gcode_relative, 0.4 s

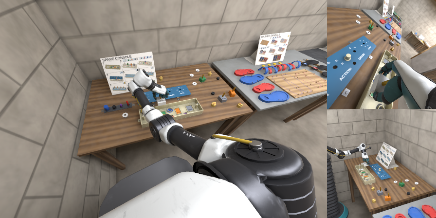R 563 -243 136, 0 0 -100, -18 -98 0, 51, tips 15 13 125, 24 79 125, 6 79 125, -10 43 56, -22 42 51. Base. Head -25 52. Camera 62 -32 704, 55 -26 -79, -42 -91 0

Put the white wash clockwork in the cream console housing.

G91 G1 X0.0 Y0.9 Z0.1 A0.0 B0.0 C0.0 S36.2
M100 (base) -21.2 69.8 0.0
